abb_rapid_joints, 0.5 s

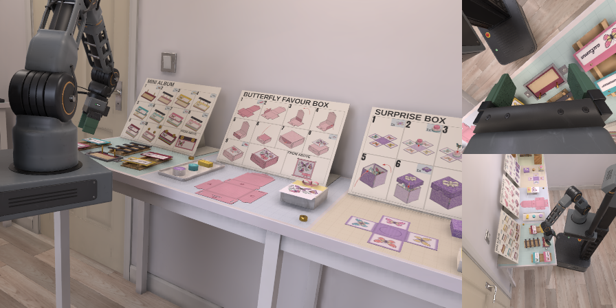R joints -49 27 111 19 55 49, 279 324 106, -33 3 -94, 22 97 -5, 94. Torso joints 534. Camera -195 -920 356, 66 71 -23, 74 -66 9
MoveAbsJ [-48.6,26.9,111.3,18.9,55.1,49.3], vmax, fine, tool0;
g_MoveTo 94.0;
Set_torso [533.8];

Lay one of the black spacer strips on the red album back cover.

MoveAbsJ [-37.2,33.5,104.9,35.5,42.6,72.9], vmax, fine, tool0;
